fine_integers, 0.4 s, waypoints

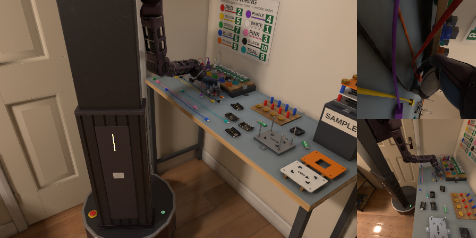R 193 -469 803, -73 -16 -67, 21 -98 0, 0, tips 13 29 90, 16 45 91, 5 37 57, -8 34 51, -17 33 46. Base. Camera -1053 -221 1446, 85 -4 -53, -4 -100 1
19296,-46922,80281,27748,2945,-12398,0,1331,2890,8993,1588,4496,9114,543,3670,5662,-809,3351,5080,-1725,3303,4611,0,0,0

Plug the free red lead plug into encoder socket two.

19235,-46923,80283,27751,2945,-12401,49,1589,4016,8482,1833,3430,8530,541,3674,5361,-808,3456,4813,-1757,3326,4337,-3,0,1
